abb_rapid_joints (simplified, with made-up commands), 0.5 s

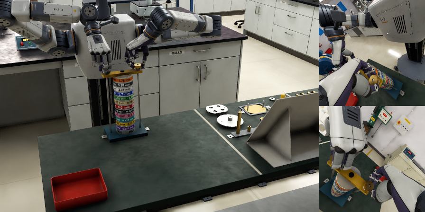R joints 135 38 -101 130 91 -76 86, 414 -72 310, 0 1 -100, 99 13 0, 11, tips 2 36 121, 24 64 125, 6 59 123, -10 43 56, -22 42 51. L joints 106 39 -82 103 136 -81 -50, 409 63 311, 0 0 -100, 48 88 0, 23, tips 18 -27 125, 25 -65 125, 6 -64 125, -10 -43 56, -22 -42 51. Torso joints 600. Base. Camera 1772 -300 800, -85 29 -43, 32 95 -1
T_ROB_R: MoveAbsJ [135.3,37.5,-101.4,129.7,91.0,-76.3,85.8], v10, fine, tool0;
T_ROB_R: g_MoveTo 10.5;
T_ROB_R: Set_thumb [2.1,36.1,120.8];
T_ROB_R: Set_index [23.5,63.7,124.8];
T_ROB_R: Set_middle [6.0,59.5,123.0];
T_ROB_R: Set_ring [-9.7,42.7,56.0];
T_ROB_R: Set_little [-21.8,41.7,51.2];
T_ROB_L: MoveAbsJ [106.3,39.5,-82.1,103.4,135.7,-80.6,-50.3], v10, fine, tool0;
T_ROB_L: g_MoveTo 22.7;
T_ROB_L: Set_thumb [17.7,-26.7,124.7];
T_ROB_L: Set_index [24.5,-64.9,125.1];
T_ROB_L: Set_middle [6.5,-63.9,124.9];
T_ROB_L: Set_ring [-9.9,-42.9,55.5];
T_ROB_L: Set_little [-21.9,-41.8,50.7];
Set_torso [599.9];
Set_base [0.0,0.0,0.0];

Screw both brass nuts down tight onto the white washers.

T_ROB_R: MoveAbsJ [140.2,25.3,-104.9,124.5,98.1,-88.1,113.7], v100, fine, tool0;
T_ROB_R: g_MoveTo 10.1;
T_ROB_R: Set_thumb [1.8,35.2,120.7];
T_ROB_R: Set_index [23.5,65.2,124.6];
T_ROB_R: Set_middle [6.1,60.3,122.8];
T_ROB_R: Set_ring [-10.2,42.4,56.1];
T_ROB_R: Set_little [-21.5,41.7,51.2];
T_ROB_L: MoveAbsJ [103.0,30.6,-79.2,94.2,139.7,-97.6,-72.8], v80, fine, tool0;
T_ROB_L: g_MoveTo 22.0;
T_ROB_L: Set_thumb [17.6,-25.0,124.6];
T_ROB_L: Set_index [24.7,-66.0,125.2];
T_ROB_L: Set_middle [6.6,-64.6,125.0];
T_ROB_L: Set_ring [-10.1,-42.6,56.0];
T_ROB_L: Set_little [-21.3,-41.4,51.3];
Set_base [0.0,0.1,0.0];
